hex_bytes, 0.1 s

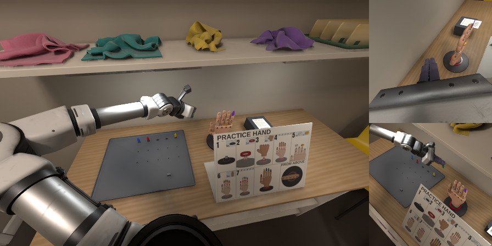R 41 388 529, 54 55 63, 77 -2 -64, 1. Base. Camera 629, 0 67 74, 100 0 0

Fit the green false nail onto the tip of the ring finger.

86D85C7F26F58218BAFFF800800800
